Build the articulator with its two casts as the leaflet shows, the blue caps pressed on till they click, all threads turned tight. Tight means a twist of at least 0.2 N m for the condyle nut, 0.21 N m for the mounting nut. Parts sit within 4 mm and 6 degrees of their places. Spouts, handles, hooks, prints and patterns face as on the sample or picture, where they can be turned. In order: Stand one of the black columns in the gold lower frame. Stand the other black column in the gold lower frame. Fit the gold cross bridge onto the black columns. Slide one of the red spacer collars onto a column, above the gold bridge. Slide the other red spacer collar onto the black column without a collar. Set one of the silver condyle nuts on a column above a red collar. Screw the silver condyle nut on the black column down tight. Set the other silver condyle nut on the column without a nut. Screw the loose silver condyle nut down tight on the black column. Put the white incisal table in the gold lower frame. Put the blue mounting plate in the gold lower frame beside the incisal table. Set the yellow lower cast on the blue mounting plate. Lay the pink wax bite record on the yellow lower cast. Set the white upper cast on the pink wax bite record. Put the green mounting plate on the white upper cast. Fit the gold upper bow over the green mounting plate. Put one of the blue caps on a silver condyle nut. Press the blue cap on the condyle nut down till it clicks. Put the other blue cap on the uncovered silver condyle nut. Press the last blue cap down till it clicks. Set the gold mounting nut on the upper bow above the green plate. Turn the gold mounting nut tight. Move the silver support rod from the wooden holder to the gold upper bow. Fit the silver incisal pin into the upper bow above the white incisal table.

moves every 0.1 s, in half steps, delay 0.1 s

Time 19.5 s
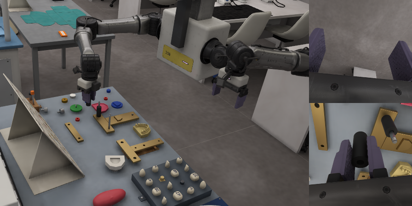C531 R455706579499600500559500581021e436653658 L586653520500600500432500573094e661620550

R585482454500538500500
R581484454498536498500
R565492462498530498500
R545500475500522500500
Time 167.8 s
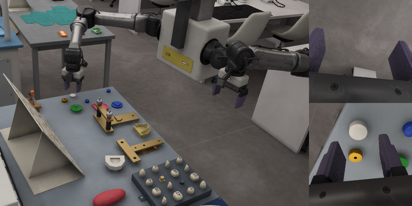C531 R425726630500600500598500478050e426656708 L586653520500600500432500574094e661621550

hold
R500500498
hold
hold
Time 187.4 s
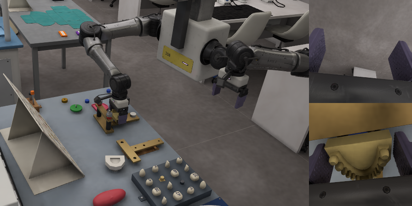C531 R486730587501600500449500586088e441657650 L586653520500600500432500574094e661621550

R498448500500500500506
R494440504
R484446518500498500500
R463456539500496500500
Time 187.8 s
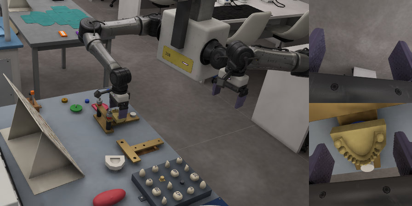C531 R485721587501600500449501586088e440652651 L586653520500600500432500574094e661621550

R443468559502496500500
R432474570500496500500
R430486572500494500500e466482589
R432498572500494502500
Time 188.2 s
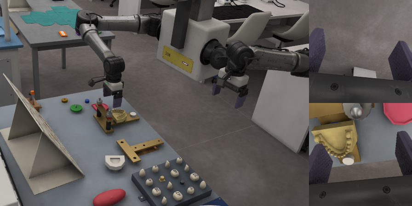C531 R475714598501600500447501585094e433647665 L586653520500600500432500574094e661621550

R443520561500494502500
R459548543
R479564523500496500500
R492560508
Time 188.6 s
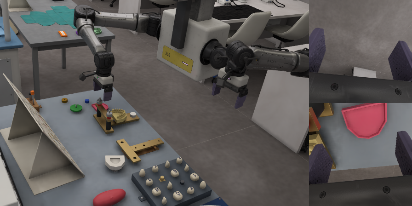C531 R463717610500600499444501583094e428648680 L586653521500600500432500574094e661621550

R498540500
hold
R500504500
hold
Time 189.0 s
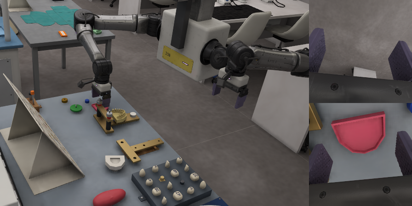C531 R462726611500600499443500582094e428653681 L586653520500600500432500574094e661621550

hold
R500524500
R500546500500498500500
R500552500
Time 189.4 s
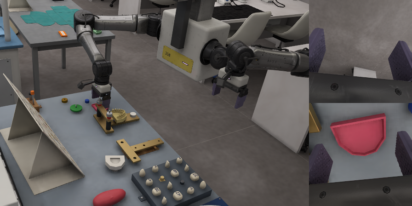C531 R462729611500600499443500582094e428654680 L586653520500600500432500574094e661621550

R500540500
R500522500
hold
hold
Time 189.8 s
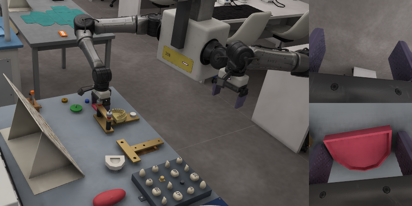C531 R462736611500600499442501581094e429659679 L586653520500600500432500574094e661621550

R500500500500500500496
hold
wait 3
R500500500500500500496
hold
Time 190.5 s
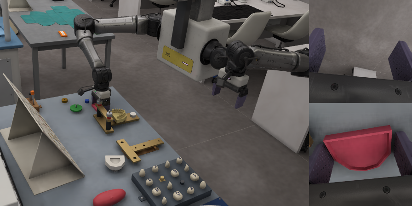C531 R462736611500600499442501581086e429659679 L586653520500600500432500574094e661621550

R500500500500500500496
hold
R500500500500500500496
hold
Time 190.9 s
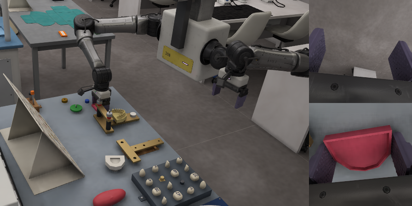C531 R462736611500600499442501581078e429659679 L586653520500600500432500574094e661621550

R500500500500500500496
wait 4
R502472500
R508442500500502500500e498464502
R532422501500504500500e500452492
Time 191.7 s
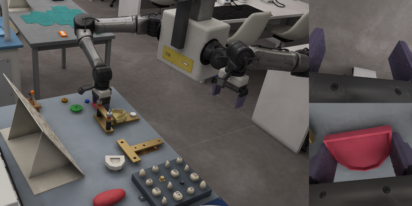C531 R463733611500600499442501582078e428658679 L586653520500600500432500574094e661621550

R558422501502504500500e504454482
R586434496500504500500e511462460
R598452488500504500500
R595472468500506500500
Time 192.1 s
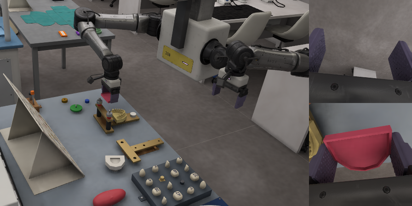C531 R478717610499600499445500584078e430648672 L586653520500600500432500573094e661621550

R579488444
R544502417500504498500
R510510404500504498500
R488512418500504500500
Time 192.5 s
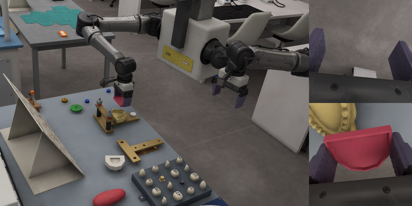C531 R489716598500600500447500585078e436649659 L586653520500600500432500574094e661621550

R483510440498504500500
R487508470498502500500
R494504490
hold
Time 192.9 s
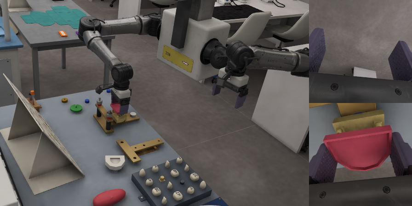C531 R487718587500600500449500586078e440651651 L586653520500600500432500574094e661621550

hold
R500510500
R500522500
R500526500
R500522500
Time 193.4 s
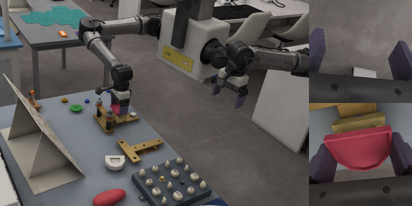C531 R486720587500600500449500586078e440653651 L586653520500600500432500574094e661621550

hold
hold
R500502500
hold
R500502500500500500512
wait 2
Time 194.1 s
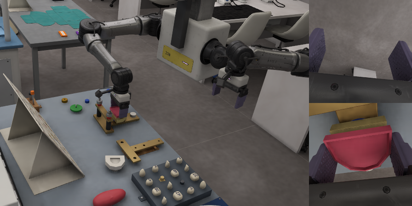C531 R486723587500600499449500586078e440654651 L586653520500600500432500574094e661621550

hold
hold
hold
R500496500
R500476500
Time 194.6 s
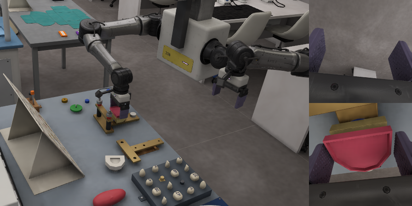C531 R487723587500600499449500586090e440654651 L586653520500600500432500574094e661621550

R500452500
R498424500
R498406500e498442508
R500398500e500432510
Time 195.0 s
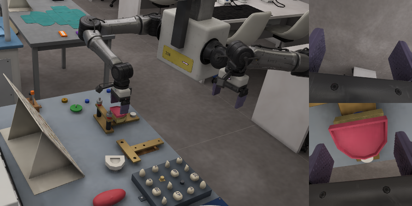C531 R486714587500600499449500586090e439649652 L586653520500600500432500574094e661621550

R500404500
R500422500
R500446500
R500472500
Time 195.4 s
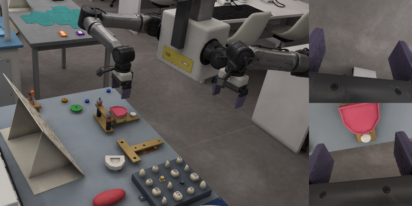C531 R486695587500600499449501586090e440637654 L586653520500600500432500574094e661621550

hold
hold
hold
B501504500
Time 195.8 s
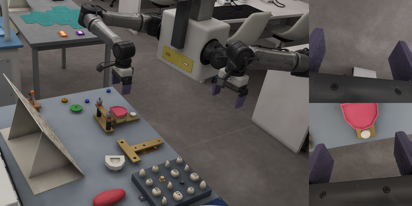C531 R486691587500600499449500586090e440635654 L586653520500600500432500574094e661621550

B503516500
B506532499
B508543499
B508545500
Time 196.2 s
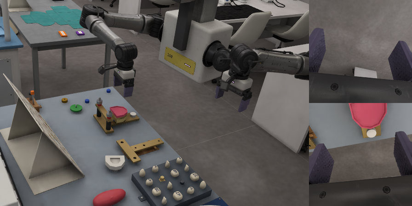C531 R492691578500600499449501586090e446636645 L592653511500600500432500574094e666621541

B506535500
B503518500
hold
hold
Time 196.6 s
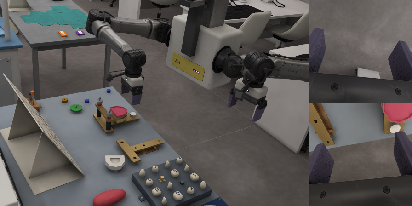C531 R498691569500600499449501586090e451636636 L598653502500600500432500574094e672621532

hold
hold
hold
hold
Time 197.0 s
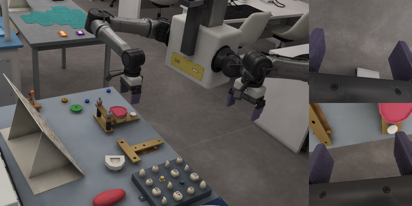C531 R497691570500600499449500586090e451635637 L597653503500600500432500574094e672621533

hold
hold
R500506490500510498500
R497510478502520496500
